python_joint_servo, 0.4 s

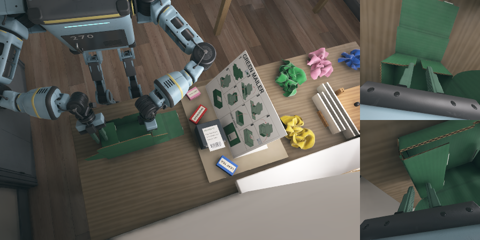R joints 94 29 -89 109 43 -73 80, 524 -50 94, 49 18 -85, -12 98 14, 28. L joints 100 38 -90 101 77 -83 -19, 496 173 82, 3 0 -100, 99 13 3, 30. Torso joints 437. Base. Camera 862 177 1095, -34 13 -93, 20 98 7
right.servo_j([1.645, 0.502, -1.552, 1.903, 0.756, -1.273, 1.404])
right.gripper.move(0.028)
left.servo_j([1.751, 0.662, -1.576, 1.757, 1.347, -1.451, -0.334])
left.gripper.move(0.030)
torso.move(0.437)
base.move(0.000, 0.000, 0.000)

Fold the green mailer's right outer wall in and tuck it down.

right.servo_j([1.645, 0.500, -1.551, 1.896, 0.765, -1.271, 1.398])
left.servo_j([1.731, 0.664, -1.587, 1.754, 1.316, -1.423, -0.332])
left.gripper.move(0.021)
